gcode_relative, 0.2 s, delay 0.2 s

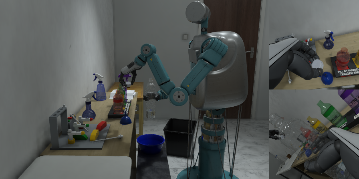R 399 -83 836, -4 100 7, 100 4 -3, 39, tips 14 16 123, 20 75 125, 3 66 128. L 525 183 986, 6 -40 -91, -94 -32 8, 23, tips 15 -25 124, 24 -63 125, 6 -63 125. Base. Camera 400 1464 1225, 7 -98 -21, -100 -7 -2

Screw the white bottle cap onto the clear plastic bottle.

T1 G91 G1 X5.8 Y18.7 Z1.2 A0.2 B0.0 C-1.6 S24.7
T2 G91 G1 X-10.8 Y-25.2 Z12.2 A5.0 B2.7 C4.3 S8.4
